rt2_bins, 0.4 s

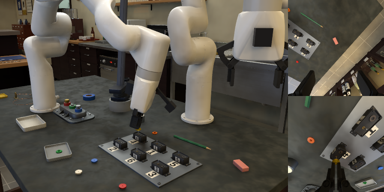R 294 143 69, -1 -26 -97, 100 -6 0, 5. L 448 458 247, 0 0 -100, 0 100 0, 89. Camera 1095 346 390, -94 -21 -28, -21 98 -1

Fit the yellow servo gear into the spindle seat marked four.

0 129 128 126 128 128 128 255 128 128 128 128 128 128 0
